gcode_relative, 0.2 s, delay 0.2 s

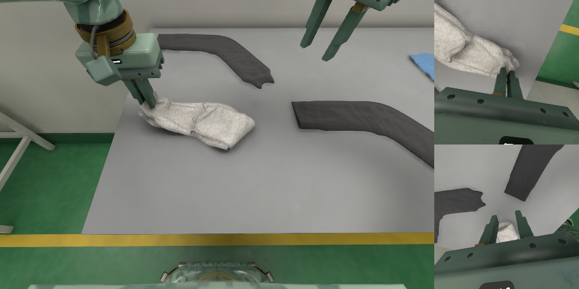R 549 -171 297, -1 3 -100, -80 -60 -1, 35. L 514 142 201, 0 -6 -100, 1 100 -6, 5. Base. Head 0 60. Camera 257 0 471, 50 0 -87, 0 -100 0

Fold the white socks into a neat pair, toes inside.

T2 G91 G1 X0.6 Y-6.5 Z7.4 A1.2 B-0.2 C-0.7 S2.8
